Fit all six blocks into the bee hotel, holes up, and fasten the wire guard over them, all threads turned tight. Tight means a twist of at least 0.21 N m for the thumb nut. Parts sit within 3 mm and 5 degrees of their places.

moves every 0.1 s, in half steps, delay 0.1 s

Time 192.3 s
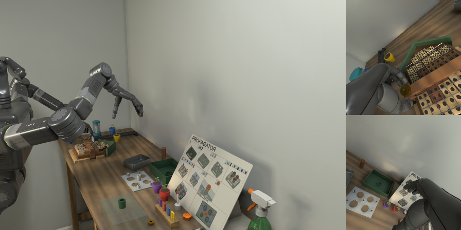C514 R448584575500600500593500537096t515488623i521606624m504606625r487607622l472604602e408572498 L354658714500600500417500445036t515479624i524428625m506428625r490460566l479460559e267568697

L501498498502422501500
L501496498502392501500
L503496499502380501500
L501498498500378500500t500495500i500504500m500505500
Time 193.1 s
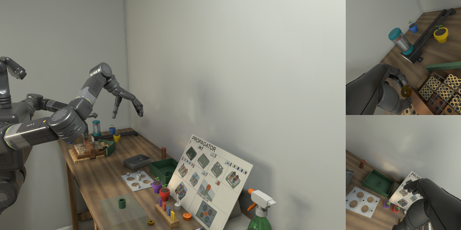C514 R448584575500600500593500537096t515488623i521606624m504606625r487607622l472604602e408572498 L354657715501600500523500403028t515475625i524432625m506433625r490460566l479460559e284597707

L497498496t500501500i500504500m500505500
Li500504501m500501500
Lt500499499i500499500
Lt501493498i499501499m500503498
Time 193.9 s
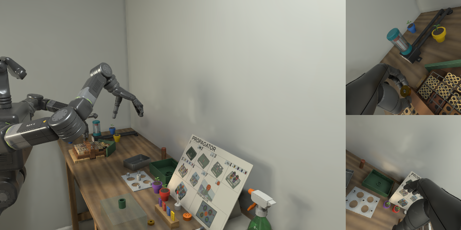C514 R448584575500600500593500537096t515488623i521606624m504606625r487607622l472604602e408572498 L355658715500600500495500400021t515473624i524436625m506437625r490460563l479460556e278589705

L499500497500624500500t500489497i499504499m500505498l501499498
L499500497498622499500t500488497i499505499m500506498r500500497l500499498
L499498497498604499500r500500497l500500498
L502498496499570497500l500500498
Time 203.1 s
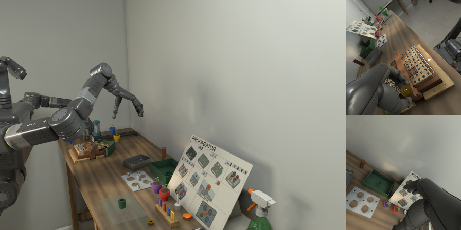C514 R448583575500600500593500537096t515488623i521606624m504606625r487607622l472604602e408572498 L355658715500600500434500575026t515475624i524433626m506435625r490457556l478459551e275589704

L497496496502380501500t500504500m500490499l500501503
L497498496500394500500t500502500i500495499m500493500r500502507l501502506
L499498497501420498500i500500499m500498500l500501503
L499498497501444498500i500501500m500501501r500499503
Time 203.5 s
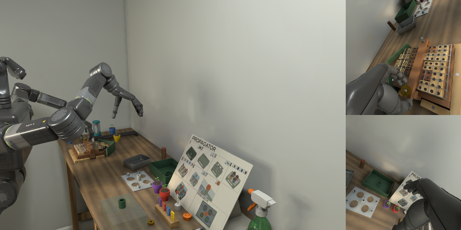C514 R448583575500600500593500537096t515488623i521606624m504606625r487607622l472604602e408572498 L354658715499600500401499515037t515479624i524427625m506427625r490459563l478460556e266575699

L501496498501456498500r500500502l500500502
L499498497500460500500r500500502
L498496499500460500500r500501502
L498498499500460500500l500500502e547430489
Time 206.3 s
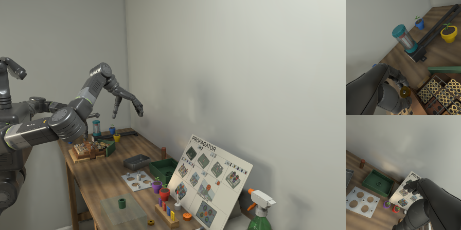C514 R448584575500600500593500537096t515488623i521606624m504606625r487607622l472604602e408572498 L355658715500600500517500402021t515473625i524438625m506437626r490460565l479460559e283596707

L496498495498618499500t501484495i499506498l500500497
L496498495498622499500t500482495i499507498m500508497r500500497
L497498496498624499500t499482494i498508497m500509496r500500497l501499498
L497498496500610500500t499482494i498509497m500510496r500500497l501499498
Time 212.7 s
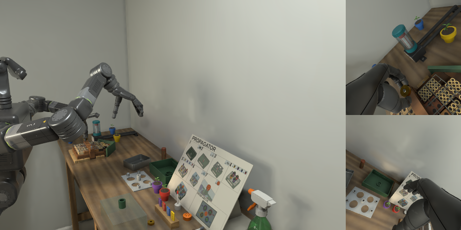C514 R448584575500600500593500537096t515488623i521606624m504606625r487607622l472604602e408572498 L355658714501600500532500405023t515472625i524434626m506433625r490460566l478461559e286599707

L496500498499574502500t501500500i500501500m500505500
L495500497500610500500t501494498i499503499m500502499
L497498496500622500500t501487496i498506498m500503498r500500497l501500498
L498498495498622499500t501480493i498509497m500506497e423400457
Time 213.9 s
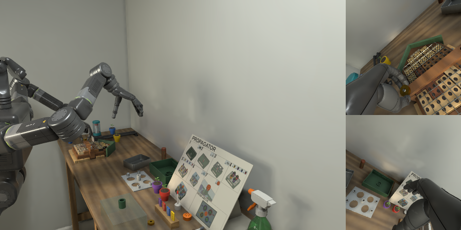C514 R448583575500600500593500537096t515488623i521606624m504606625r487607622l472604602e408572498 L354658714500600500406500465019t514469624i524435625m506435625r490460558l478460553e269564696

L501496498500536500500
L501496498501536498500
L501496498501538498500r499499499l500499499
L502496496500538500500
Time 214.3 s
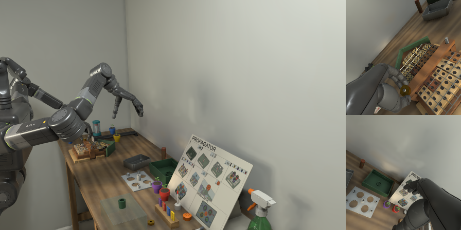C514 R448584575500600500593500537096t515488623i521606624m504606625r487607622l472604602e408572498 L354658714500600500401500485020t515470624i524435625m506435625r490459557l478459552e269565696

L502496496500538500500
L502496496500538500500t501487496i499507498r500498499
L502496496500548500500t500488496
L502496496500574500500t501486496
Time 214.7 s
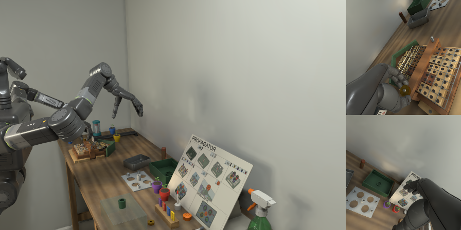C514 R448583575500600500593500537096t515488623i521606624m504606625r487607622l472604602e408572498 L354658715500600500401500510019t515470624i524435625m506435625r490458556l478458551e265575697

L502496496500596500500t501484495i499508498m500506498
L502496496500614500500t502482494i498509497m500507497
L502496496500618500500
L502496496500620500500m500507498
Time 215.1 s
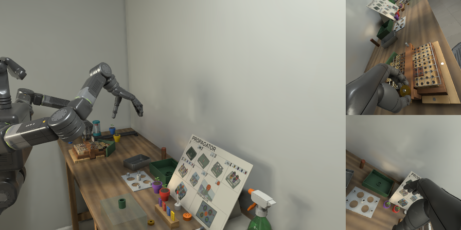C514 R448583575500600500593500537096t515488623i521606624m504606625r487607622l472604602e408572498 L354658715500600500427500568019t515470624i524436625m506436624r490457556l478458551e270586702

L500494496500612500500t501487497i499506499m500505499
L500494496500578500500t500496499i500502499m500501499
Lt499501500i500499500m500499500
L497496496502496501500t499501500m500498500
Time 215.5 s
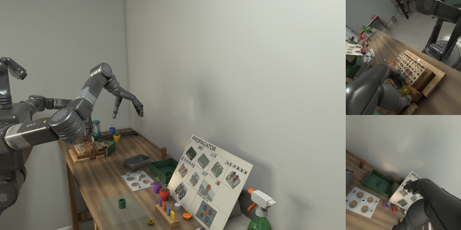C514 R448584575500600500593500537096t515488623i521606624m504606625r487607622l472604602e408572497 L355658714501600499481501598021t516471625i524435625m506436625r490457556l478458551e285597707

L496496498502472501500t499501500i500498500m500498500
L496498498501460503500t499501500i500498500m500497500
L498500499499458502500t500506499i500494500m500494500r500501502l500501501
L498500499500458500500r500502504l501502503
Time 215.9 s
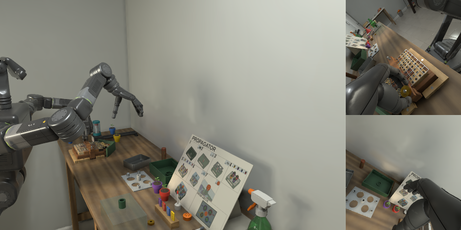C514 R448584575500600500593500537096t515488623i521606624m504606625r487607622l472604602e408572498 L354658714500600500461500592028t514475625i524432625m506431625r490457556l478458551e281594706

L498498499500452500500l501502506
L497498496502426501500r500501506
L499498497502400501500
L496498498502390501500r500500504l500500502
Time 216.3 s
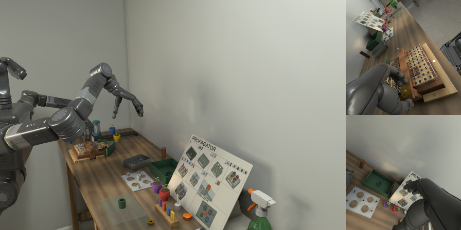C514 R448584575500600500593500537096t515488623i521606624m504606625r487607622l472604602e408572498 L354658714499600500423499564036t515479624i524428625m506428625r490459563l479460557e272586703

L496496498501394498500r500500502l500500502
L499496497501412498500r500500502
L501498498501434498500
L503498499500452500500
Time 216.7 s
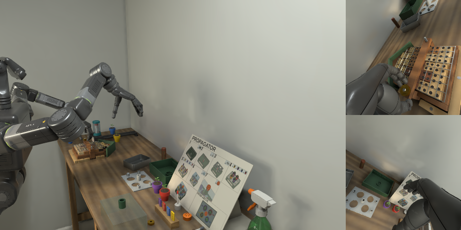C514 R447583575500600500593500537096t515488623i521606624m504606625r487607622l472604602e408572498 L354658714499600500401499514036t515479624i524428625m506428625r490459565l478460559e265577698

L500498500500458500500
L500496500500458500500
L499498497501458498500e539430491
L502498496500462500500e542438493
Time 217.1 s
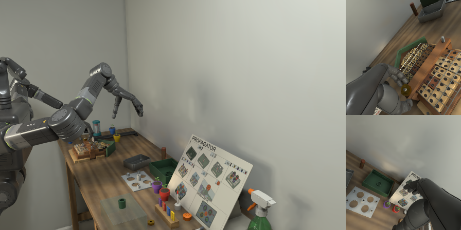C514 R448583575500600500593500537096t515488623i521606624m504606625r487607622l472604602e408572498 L354658715500600500402500482036t515479624i524428625m506428625r490459565l478460559e269564696

L501498494500468500500
L502498496500470500500
L500498500500470500500
L500498500500470500500
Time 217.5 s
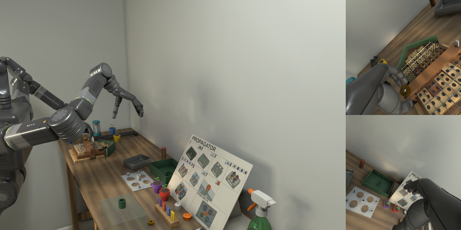C514 R448584575500600500593500537096t515488623i521606624m504606625r487607622l472604602e408572498 L354658714500600500407500462036t515479624i524428625m506428625r490459565l478460559e270562696

L500498500500472500500
L501496498501472498500
L502496496500472500500
L500498496500460500500
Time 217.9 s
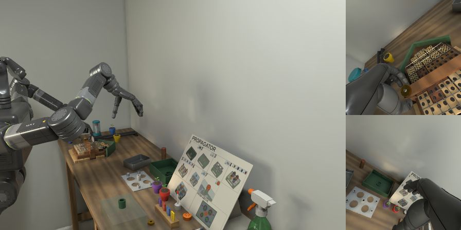C514 R448583575500600500593500537096t515488623i521606624m504606625r487607622l472604602e408572498 L354658714500600500416500445036t515479624i524428625m506428625r490459565l478460559e267568697

L501498498499430502500
L501498498502398501500
L503496499502380501500
L501498498502376501500t500497500i500503500m500503500
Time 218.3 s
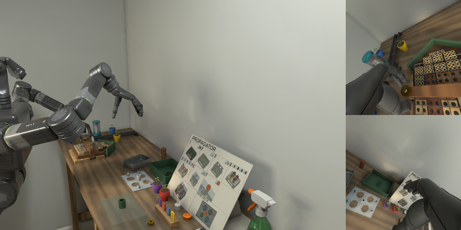C514 R447583575500600500593500537096t515488623i521606624m504606625r487607622l472604602e408572498 L354658714500600500460500408036t515479624i524428625m506428625r490459565l478460559e271580702

L501498498502374501500t500496500i500504500m500504500
L500500496501388503500i500504500m500504500
L500498496499432502500t500497500i500504500m500504500
L497498496499472502500i500504500m500504500
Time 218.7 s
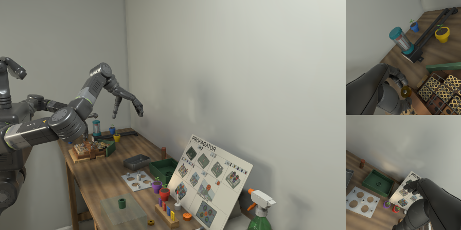C514 R448584575500600500593500537096t515488623i521606624m504606625r487607622l472604602e408572498 L354658714501600500525500403028t515475624i524432625m506432625r490459565l478460559e283596707

L496498498t500497500i500504500m500504500r500500501
Li500505500m500504500
Lt500497500i500502500m500504500
Lt500502500i499499500m500504500
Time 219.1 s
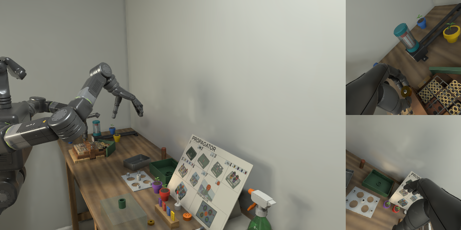C514 R448584575500600500593500537096t515488623i521606624m504606625r487607622l472604602e408572498 L354658714500600500531500405022t515474624i524436626m506438625r490459566l478460559e286599707

Lt500496499i499503499m500501499
L499500497t501489498i499507498m500503498r500500497l501500498
Lm500504498
Lt501489497m500505498r500500497l501500497
Lt501489497i499507498r500500497
Lr500500497l500500498
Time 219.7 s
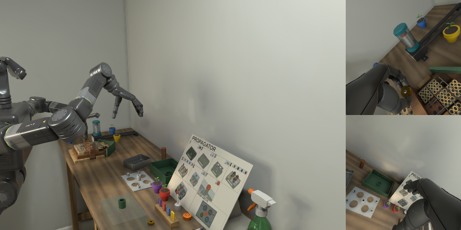C514 R448584575500600500593500537096t515488623i521606624m504606625r487607622l472604602e408572498 L354658714500600500531500405020t515472624i524437625m506438625r490459562l479460556e286599707

Lr500500497l500500498
L501498498500532500500r500500497l500499498
L501498498500576500500
L501498498500610500500r500499497l500499498
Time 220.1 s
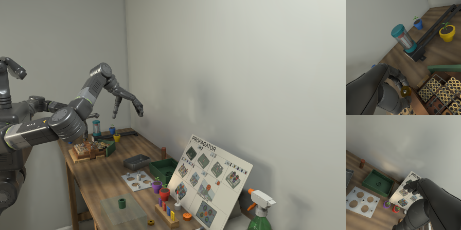C514 R448584575500600500593500537096t515488623i521606624m504606625r487607622l472604602e408572498 L354658714500600500519500402019t515472624i524437625m506438624r490460559l479460554e285598707

L499498497500622500500t501487497l500499498
L500498496500622500500t501485496i498508498m500505498e430396458
L500500496498622499500t501484495i498509497m500506497r499499499l500499499
L499498497498598499500i498510497
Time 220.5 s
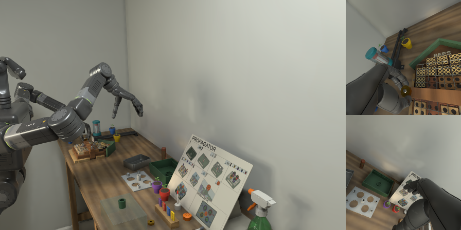C514 R448584575500600500593500537096t515488623i521606624m504606625r487607622l472604602e408572498 L354658714499600500443500418019t516471624i524437625m506438624r490459557l478459552e271578701

L499498497499566497500t501485496m500507498r500499499
L499498497499540497500r500499499
L499498497498532499500
L499498497500530500500
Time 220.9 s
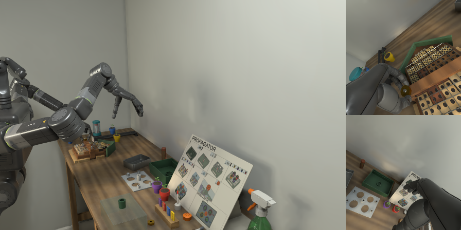C514 R448583575500600500593500537096t515488623i521606624m504606625r487607622l472604602e408572498 L354658714500600500412500452019t516471624i524436625m506438625r490457556l478458551e268566696

L499500497500530500500
L497500496500530500500
L497498496500530500500e539458496
L498500499500530500500
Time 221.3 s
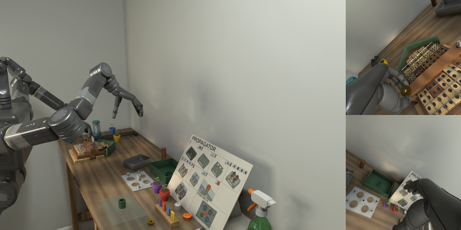C514 R448584575500600500593500537096t515488623i521606624m504606625r487607622l472604602e408572498 L354658714500600500404500471019t516470624i524436626m506437625r490457556l478458551e273559695

L498498499500528500500e484524505
L499498497500530500500e464552508
L499500497500530500500t499485496i498511497m500507497
L499500497500532500500
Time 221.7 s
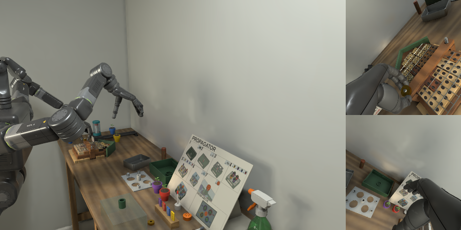C514 R448584575500600500593500537096t515488623i521606624m504606625r487607622l472604602e408572498 L354658714500600500401500489019t516471624i524436626m506438625r490457556l478458551e269566696

L500498496499530502500
L500498496499530502500
L499498497500530500500
L499500497500546500500
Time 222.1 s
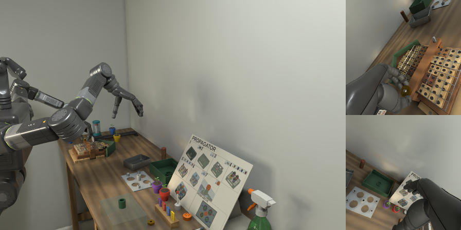C514 R448584575500600500593500537096t515488623i521606624m504606625r487607622l472604602e408572498 L354658714500600500400500509019t515471624i524437626m506438625r490457556l478458551e266574698

L499500497500574500500
L499498497500600500500
L499498497500616500500
L499498497500622500500t500490497i498508497m500505498
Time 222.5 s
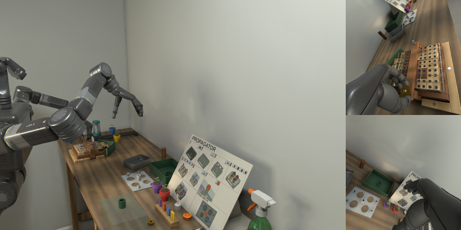C514 R448583575500600500593500537096t515488623i521606624m504606625r487607622l472604602e408572498 L354658714500600500416500555019t515471624i524437626m506438625r490457556l478458551e268582701

L499498497500622500500
L499498497500608500500t500494498i499505498m500503499
L498498499500568500500t500498500i500501500m500501500
L498496499502514501500t499500500i500499500m500499500
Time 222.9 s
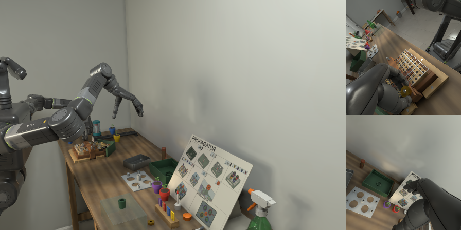C514 R448584575500600500593500537096t515488623i521606624m504606625r487607622l472604602e408572498 L355658714500600499479501598020t516472624i524436625m506438625r490457556l478458551e286597707

L496498498502450501500t499501500i500499500m500498500
L496498498502402501500t499501500i500498500m500497500
L496498498500380500500t500502500i500498500m500497500
L497496496500378500500t500506500i500491500m500492500r500501502l500501502
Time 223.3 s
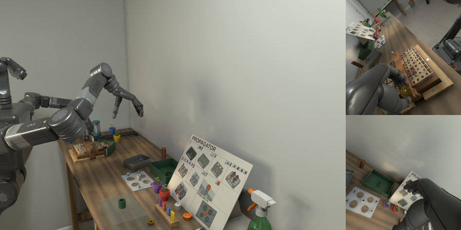C514 R448584575500600500593500537096t515488623i521606624m504606625r487607622l472604602e408572498 L354658714500600500443500582024t514474624i524434626m506435625r490457556l478458551e279592706

L499498497500384500500i500493500r500501504l500501503
L499498497500392500500t500503500m501495500r500503505l501502505
L501498498501418498500i499499500r500501506l500501503
L501498498501444498500i499500500
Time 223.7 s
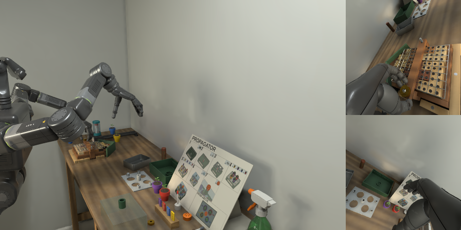C514 R448583575500600500593500537096t515488623i521606624m504606625r487607622l472604602e408572498 L354658714499600500402499522036t514479624i524427625m506428625r490460561l478460555e267578699

L501498498501460498500r500499503l500500502
L500498500500466500500r500500502
L498496499500466500500r500500502
L498496499502466501500l501500501e532444492
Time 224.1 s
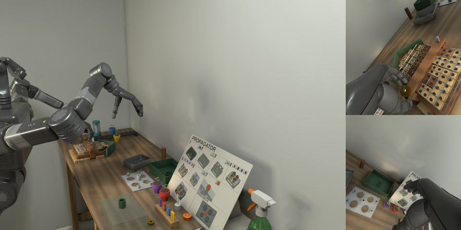C514 R448584575500600500593500537096t515488623i521606624m504606625r487607622l472604602e408572498 L354658714500600500400500494036t514479624i523427625m506428625r490459565l478460557e267569697

L499496497502466501500e549432490
L501498494500468500500t501500500l500500501e542448493
L501500494498472499500l500501501e517480498
L502498496498474499500
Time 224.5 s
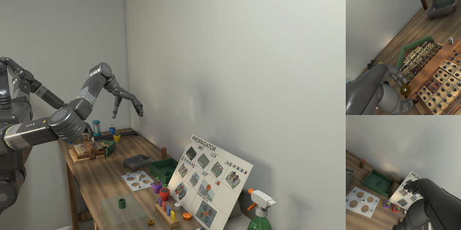C514 R448584575500600500593500537096t515488623i521606624m504606625r487607622l472604602e408572498 L354658714499600500404499473036t515479624i523427625m506428625r490459566l478460558e275558695

L501498503500472500500
L500496500500472500500
L501496498500474500500
L501496498500474500500
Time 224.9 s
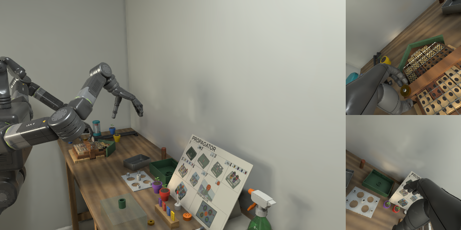C514 R447583575500600500593500537096t515488623i521606624m504606625r487607622l472604602e408572498 L354658714500600499410500457036t515479624i523427625m506428625r490459566l478461559e270563696

L502498496502474501500
L501498498502474501500
L501498498500472500500
L500500500500442500500
